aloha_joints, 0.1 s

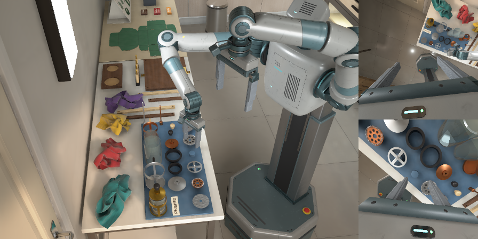R joints 90 44 -114 123 -104 70 -106, 482 -212 92, 0 -1 -100, 14 -99 1, 72. L joints 147 17 -126 70 -36 99 -141, 584 142 647, 0 0 -100, 0 -100 0, 128. Torso joints 733. Base. Camera 1252 802 1377, -42 -61 -67, -82 57 -1
[2.570, 0.290, -2.204, 1.223, -0.627, 1.727, -2.452, 1.00, 1.572, 0.765, -1.990, 2.145, -1.814, 1.228, -1.855, 0.56, 0.733, 0.000, 0.000, 0.000]

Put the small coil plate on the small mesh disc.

[2.571, 0.287, -2.203, 1.212, -0.625, 1.735, -2.456, 1.00, 1.571, 0.601, -1.947, 2.021, -1.750, 1.233, -1.812, 0.56, 0.730, 0.000, 0.000, 0.000]
